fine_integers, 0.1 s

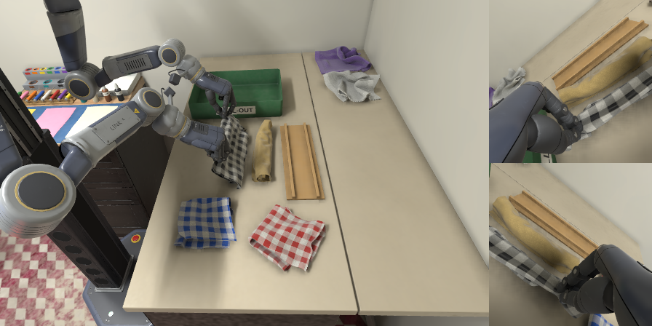R 469 -33 86, 11 8 -99, 99 6 12, 0, tips 15 40 126, 25 49 125, 5 50 126, -10 43 56, -22 42 51. L 470 166 86, 11 -7 -99, -99 9 -11, 0, tips 15 -40 125, 23 -46 124, 6 -52 125, -10 -43 56, -22 -42 51. Base. Camera 602 -631 641, -8 71 -70, 100 4 -7
46920,-3323,8607,21244,22692,2101,0,1505,3981,12581,2485,4915,12537,549,5036,12561,-1037,4287,5575,-2200,4170,5086,46990,16560,8649,-20936,22918,-1966,0,1452,-4041,12452,2260,-4595,12424,637,-5223,12458,-1040,-4322,5591,-2203,-4184,5105,0,0,0

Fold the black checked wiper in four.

45946,-3336,7895,21070,22622,2267,0,1709,6131,11756,2131,4077,12195,515,4169,12113,-1057,4317,5562,-2158,4167,5078,46042,16581,7931,-20845,22823,-2252,0,1731,-5828,11760,2093,-3992,12123,542,-4559,12136,-1054,-4352,5575,-2146,-4140,5122,-1,-3,0
